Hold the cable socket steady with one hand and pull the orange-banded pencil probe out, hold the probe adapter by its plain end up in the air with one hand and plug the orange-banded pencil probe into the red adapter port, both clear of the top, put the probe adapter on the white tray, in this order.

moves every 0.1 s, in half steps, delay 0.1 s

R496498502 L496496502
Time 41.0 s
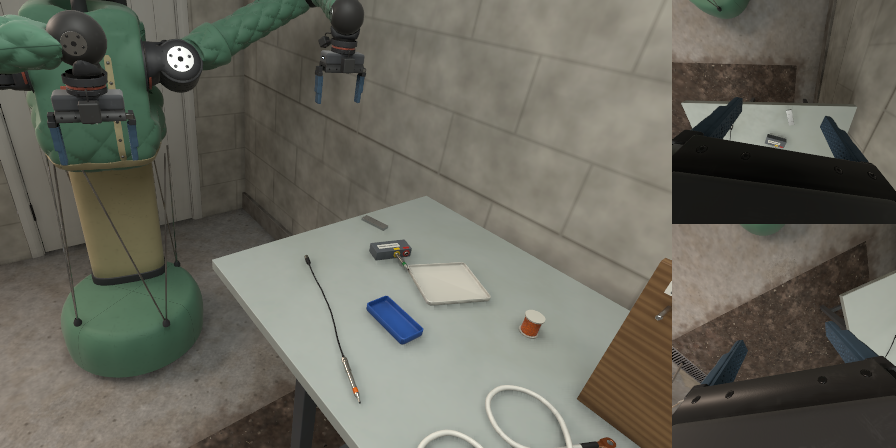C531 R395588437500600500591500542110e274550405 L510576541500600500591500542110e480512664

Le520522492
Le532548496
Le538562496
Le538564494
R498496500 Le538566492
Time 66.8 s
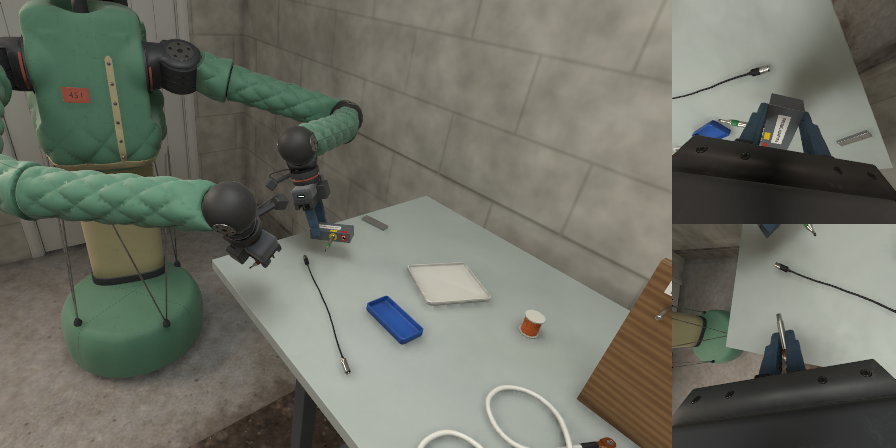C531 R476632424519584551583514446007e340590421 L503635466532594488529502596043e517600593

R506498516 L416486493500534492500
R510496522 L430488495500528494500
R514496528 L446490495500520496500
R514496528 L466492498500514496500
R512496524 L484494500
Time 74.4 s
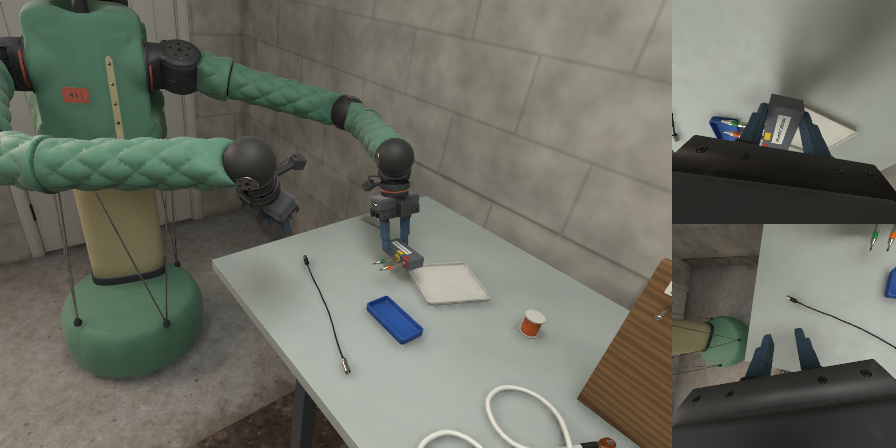C531 R483615434519584551583514446030e346582424 L554638457513596477589499546043e518595594

L604502491504522502500
L602502491504522502500
L596502493504520500500
L578498493504518500500e493498414
L558498495502514500500
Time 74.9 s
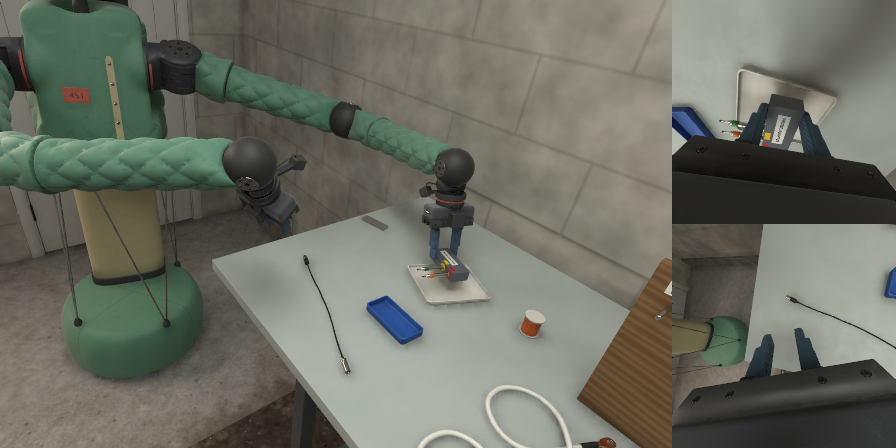C531 R483615434519584551583514446030e346582424 L583640454506598479596500526043e517597578

L534494498502508498500
L516494500
L504494498
hold
hold
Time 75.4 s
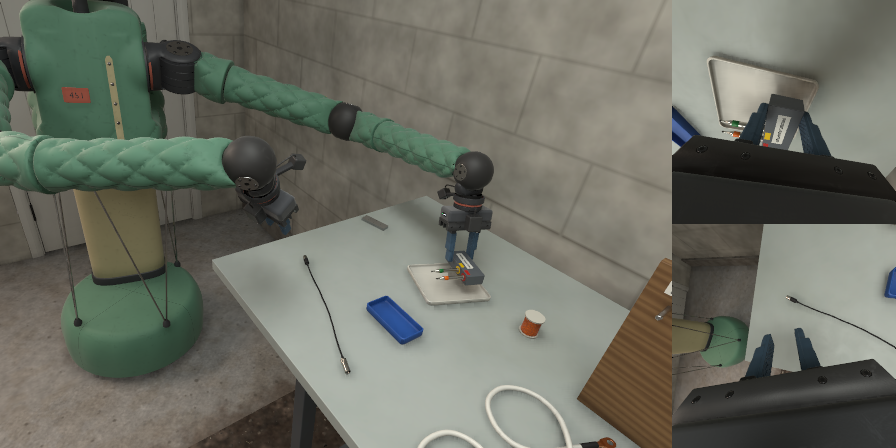C531 R483615434519584551583514446030e346582423 L590640453505598480598499521043e517595570

hold
L496510502498502502500
L494524504
L496526502
L496522502
L496514502
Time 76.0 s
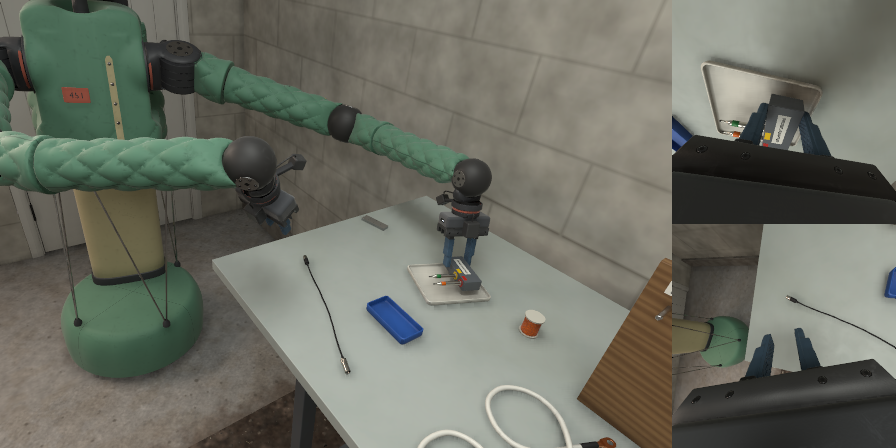C531 R483615434519584551583514446030e346582424 L590645453504598480598500520043e516597571

L496504502
hold
L498496502500500500515
L498498502
hold
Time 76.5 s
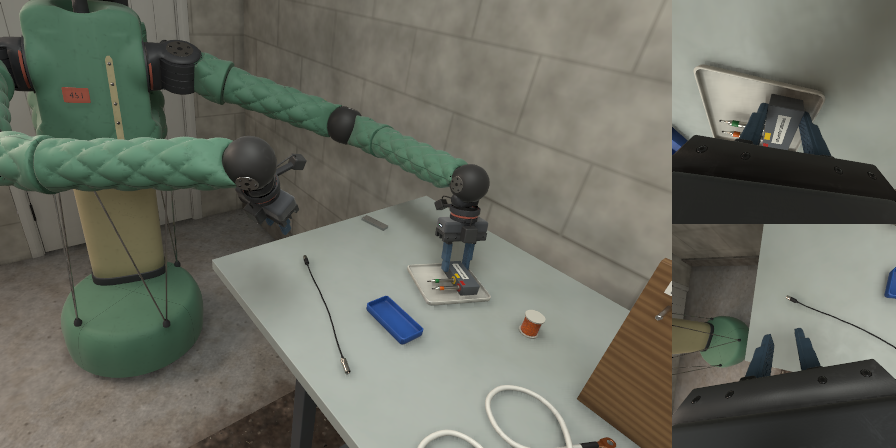C531 R483615434519584551583514446030e346582423 L590648453504598480598500520043e516598571

hold
hold
hold
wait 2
L498476502
L498456504500500500504
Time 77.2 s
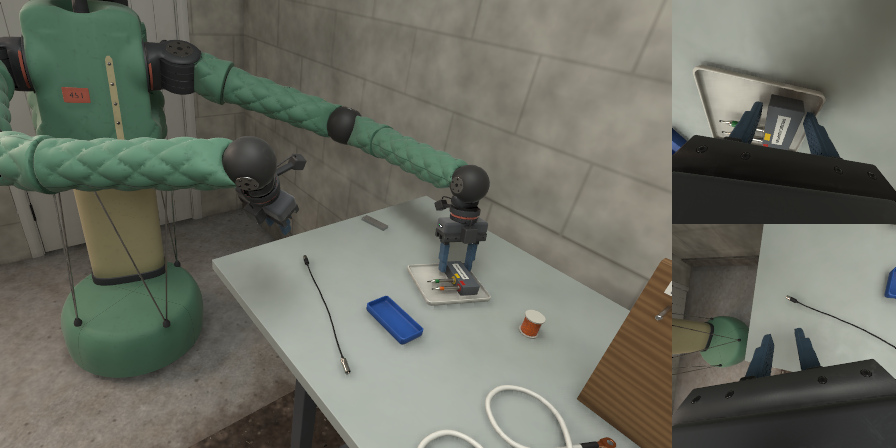C531 R483615434519584551583514446030e346582424 L590648453504598480598501520058e516598571

L494434510
L492420516500500500509
L492414524e504474496
L490418530500500500504e504476502
L492436526e502482498
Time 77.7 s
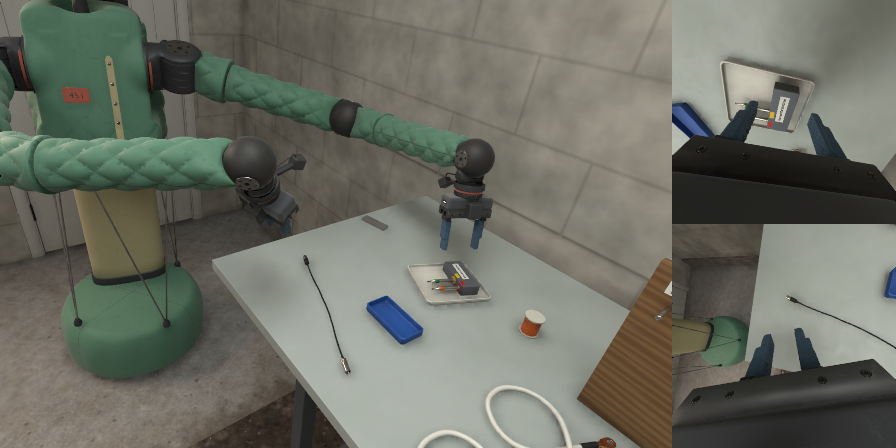C531 R483615434519584551583514446030e346582423 L589632457504598480598501520071e518593574

L494458518
L496478508
hold
hold
L496494502
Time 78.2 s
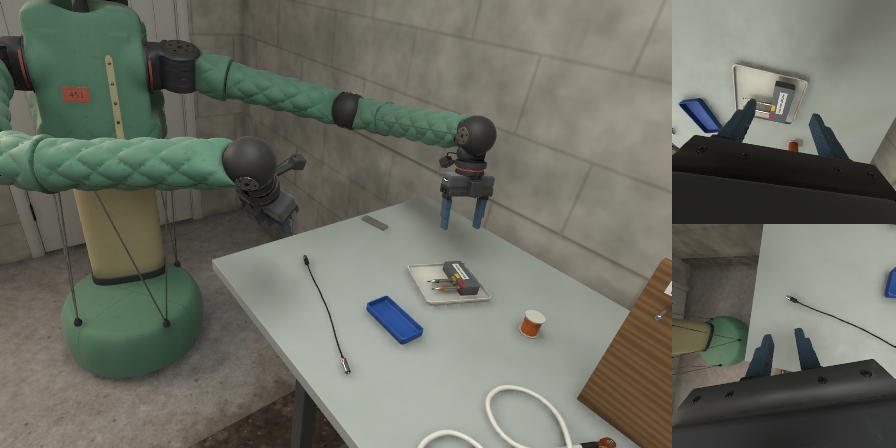C531 R483615434519584551583514446030e346582424 L588622460504598480598501520075e519589578

hold
hold
L498496502
hold
hold
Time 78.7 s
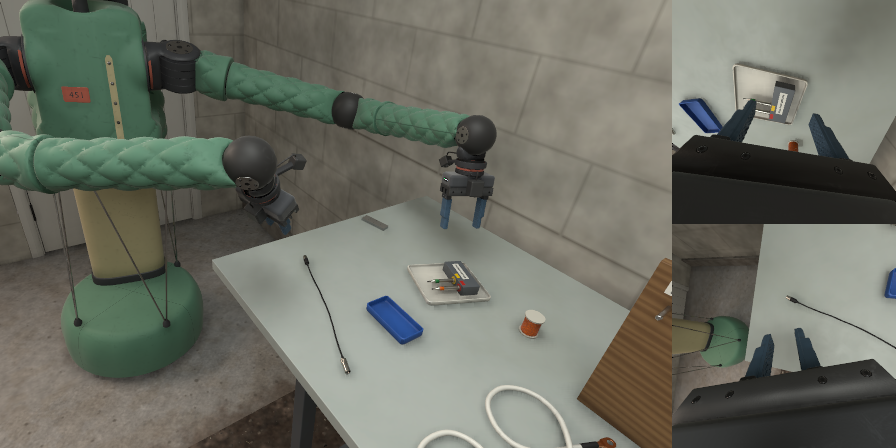C531 R483615434519584551583514446030e346582424 L588622461504598480598501520075e519589578

hold
hold
hold
hold
hold
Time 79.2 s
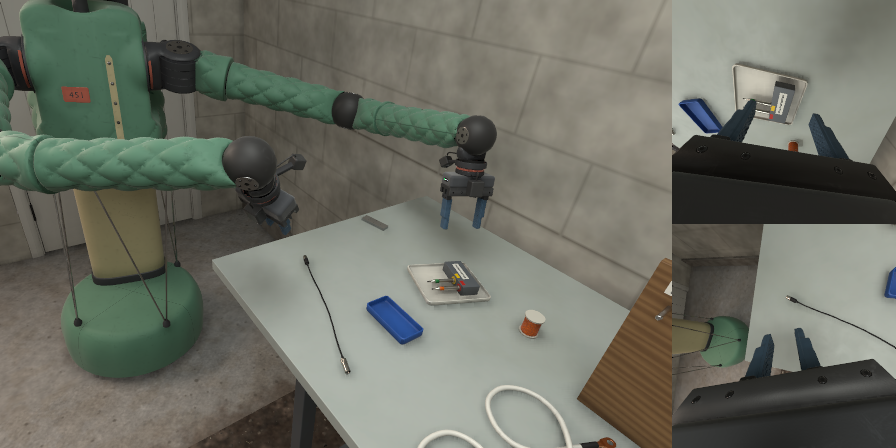C531 R483615434519584551583514446030e346582424 L588622461504598480598501520075e519589578

hold
hold
hold
hold
hold
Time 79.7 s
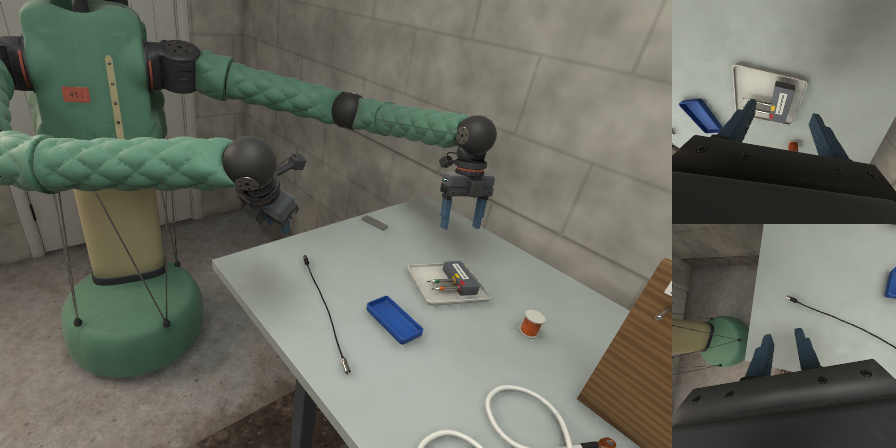C531 R483615434519584551583514446030e346582424 L588622461504598480598501520075e519589578

done
